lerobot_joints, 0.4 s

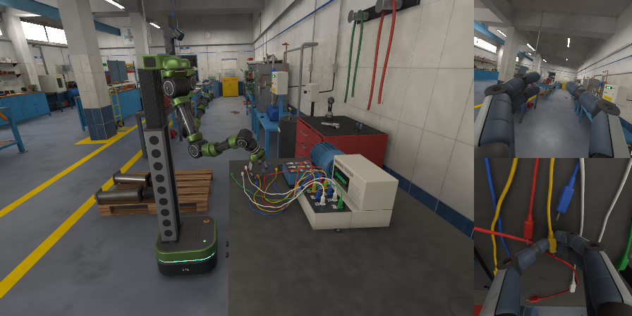R joints 39 16 99 31 -86 143, 516 -493 963, 1 9 -100, -100 -9 -1, 7, tips 0 -14 144, 12 10 147, -12 11 146. L joints 70 -8 136 -141 18 -134, 206 691 1328, -18 89 42, 98 15 11, 40, tips 0 29 146, 12 -28 147, -12 -28 146. Torso joints 682. Base. Camera 336 -1722 1531, 5 94 -35, 100 -7 -3
{"right_j1.pos": 39.4, "right_j2.pos": 16.4, "right_j3.pos": 98.7, "right_j4.pos": 30.5, "right_j5.pos": -86.5, "right_j6.pos": 143.2, "right_grip.pos": 6, "right_thumb_x.pos": 0.0, "right_thumb_y.pos": -13.5, "right_thumb_z.pos": 144.3, "right_index_x.pos": 11.5, "right_index_y.pos": 10.1, "right_index_z.pos": 146.5, "right_middle_x.pos": -11.5, "right_middle_y.pos": 11.1, "right_middle_z.pos": 146.1, "left_j1.pos": 70.1, "left_j2.pos": -8.2, "left_j3.pos": 136.1, "left_j4.pos": -140.9, "left_j5.pos": 18.4, "left_j6.pos": -134.3, "left_grip.pos": 32, "left_thumb_x.pos": 0.0, "left_thumb_y.pos": 29.0, "left_thumb_z.pos": 145.7, "left_index_x.pos": 11.5, "left_index_y.pos": -28.4, "left_index_z.pos": 146.7, "left_middle_x.pos": -11.5, "left_middle_y.pos": -28.1, "left_middle_z.pos": 146.2, "t1.pos": 681.7, "forward.pos": 0.0, "left.pos": 0.0, "turn_left.pos": 0.0}

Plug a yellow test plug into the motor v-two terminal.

{"right_j1.pos": 44.8, "right_j2.pos": 10.2, "right_j3.pos": 113.2, "right_j4.pos": 41.0, "right_j5.pos": -76.7, "right_j6.pos": 116.5, "right_grip.pos": 0, "right_thumb_x.pos": 0.0, "right_thumb_y.pos": 0.5, "right_thumb_z.pos": 138.3, "right_index_x.pos": 11.5, "right_index_y.pos": -2.4, "right_index_z.pos": 141.0, "right_middle_x.pos": -11.5, "right_middle_y.pos": 0.6, "right_middle_z.pos": 141.6, "left_j1.pos": 70.0, "left_j2.pos": -8.2, "left_j3.pos": 136.1, "left_j4.pos": -140.9, "left_j5.pos": 18.3, "left_j6.pos": -134.3, "left_grip.pos": 32, "left_thumb_x.pos": 0.0, "left_thumb_y.pos": 29.3, "left_thumb_z.pos": 145.4, "left_index_x.pos": 11.5, "left_index_y.pos": -28.3, "left_index_z.pos": 146.6, "left_middle_x.pos": -11.5, "left_middle_y.pos": -28.6, "left_middle_z.pos": 146.4, "t1.pos": 681.8, "forward.pos": 0.0, "left.pos": -0.1, "turn_left.pos": 0.0}
